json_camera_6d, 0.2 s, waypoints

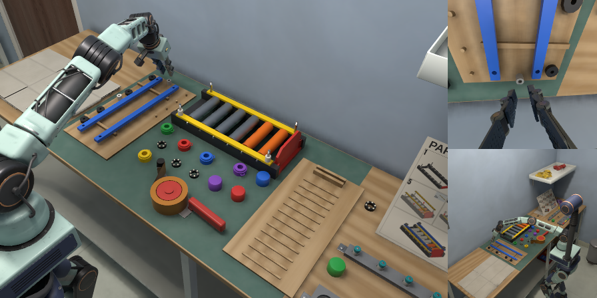R -224 -307 1504, 14 34 93, -93 -26 24, 25. Base. Camera 924, 2 -71 -70
{"arm": {"position": [-0.224, -0.307, 1.504], "rotation": [-0.328, 0.901, -0.284, -0.934, -0.264, 0.241], "gripper": 0.025}, "base": [0.000, 0.000, 0.000]}

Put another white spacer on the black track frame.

{"arm": {"position": [-0.224, -0.283, 1.524], "rotation": [-0.333, 0.899, -0.283, -0.932, -0.269, 0.244], "gripper": 0.025}, "base": [0.000, 0.000, 0.000]}
